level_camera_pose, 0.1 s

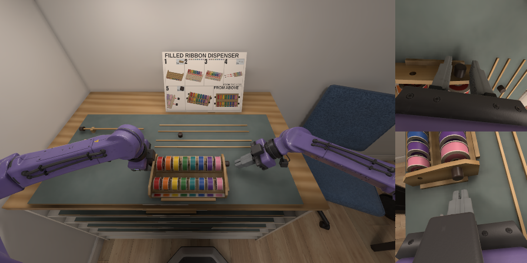R 161 543 315, -71 71 0, 0 0 100, 3. L -188 537 314, 1 97 26, 0 -26 97, 35. Base. Camera 594, 0 75 66, 100 0 0
R540636329429571500500500600003 L453634329501597526500474597035 B500500500

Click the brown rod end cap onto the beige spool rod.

R540636329429571500500500600007
